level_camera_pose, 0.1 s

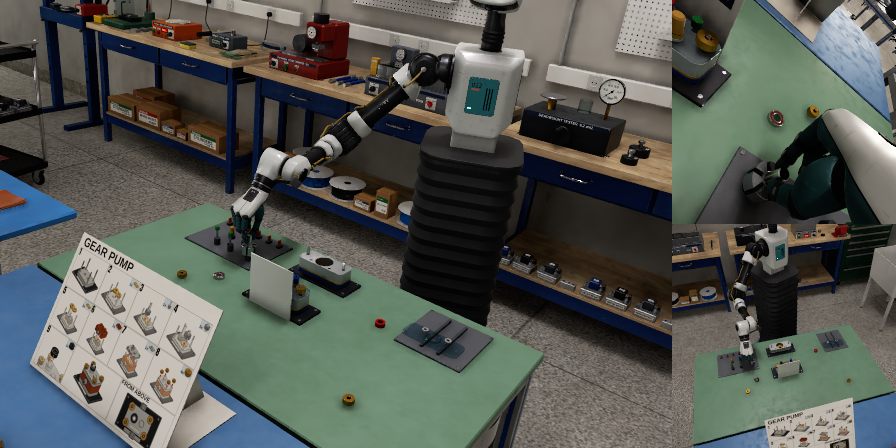R -169 826 1621, 0 100 0, -61 0 -79, 1, tips 15 35 124, 16 59 126, 7 44 69, -10 40 60, -21 40 55. Base. Camera 905, 4 43 90, 100 -9 0
R458707655500600500439500421001t500500500i500500500m500500500r500500500l500500500 B500500500

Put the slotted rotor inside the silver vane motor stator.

R458704655500600500439500421000t501509497i502490496m500500497r500500498l500499499
